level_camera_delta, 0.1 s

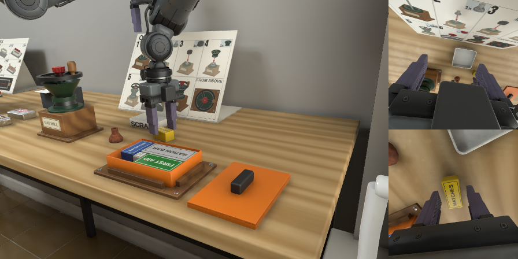R -96 252 756, 0 100 -1, 73 1 68, 49. L -145 0 1024, 0 100 0, 85 0 -53, 94. Base. Camera 285, -2 33 94, 100 5 0

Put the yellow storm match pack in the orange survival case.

R500501500500500500475 L500500500 B500500500
